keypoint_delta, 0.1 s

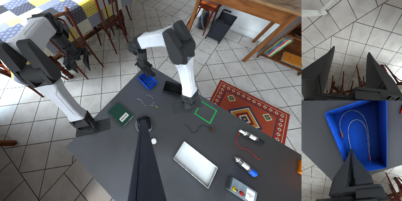R -18 606 439, 5 100 -7, -79 0 -61, 2. L -421 504 415, 5 100 -2, -98 5 -19, 75. Camera 621, 0 92 39, 100 0 0

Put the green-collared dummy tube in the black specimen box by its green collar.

R500500500496500498503500503 L500500500
